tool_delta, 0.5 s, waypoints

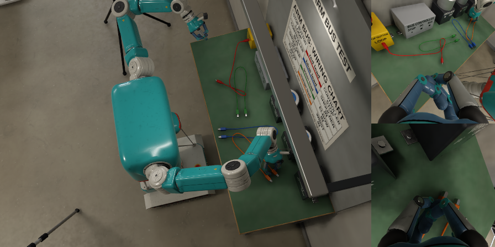R 232 1565 344, 27 81 -52, -88 -2 -48, 20, tips 0 8 111, -17 0 75, 0 42 123, 12 0 96. L -70 1391 955, 54 68 -50, 17 -67 -72, 22, tips 0 -6 112, -17 0 76, 0 -41 123, 12 0 97. Base. Camera 1577, -12 93 35, 99 12 0

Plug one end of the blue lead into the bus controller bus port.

R498500502500500500484t500514482i500500504m500499501r502500501 L500500500500500500485t500488486i500500504m500499500r502500500 B500500500
